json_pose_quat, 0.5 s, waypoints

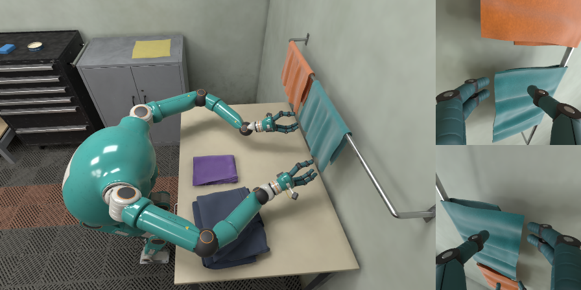R 824 -138 1006, 90 26 36, 37 1 -93, 64, tips 0 -41 145, 12 39 147, -12 40 147. L 828 136 1020, 91 -21 37, -38 1 93, 63, tips 0 41 145, 12 -40 147, -12 -40 147. Base. Camera 406 -705 1802, 5 67 -74, 100 -8 0
{"right": {"position": [0.824, -0.138, 1.006], "rotation": [0.635, -0.470, 0.318, -0.525], "gripper": 0.064, "thumb": [0.000, -0.041, 0.145], "index": [0.012, 0.039, 0.147], "middle": [-0.012, 0.040, 0.147]}, "left": {"position": [0.828, 0.136, 1.020], "rotation": [0.627, 0.452, 0.333, 0.540], "gripper": 0.063, "thumb": [0.000, 0.041, 0.145], "index": [0.012, -0.040, 0.147], "middle": [-0.012, -0.040, 0.147]}, "base": [0.000, 0.000, 0.000]}

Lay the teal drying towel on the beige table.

{"right": {"position": [0.865, -0.137, 1.003], "index": [0.012, 0.040, 0.147]}, "left": {"position": [0.866, 0.136, 1.018]}}
